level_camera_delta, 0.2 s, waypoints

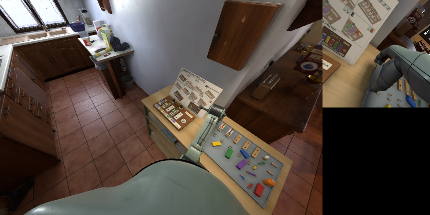R 390 701 466, -1 100 0, 78 1 63, 79, tips 19 7 149, 31 104 150, 9 105 149, -13 49 80. Base. Camera 1614, 0 76 65, 100 0 0

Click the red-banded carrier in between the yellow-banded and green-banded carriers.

R553502493500500499501t500501500i500500500m500500500r500500499 B500500500
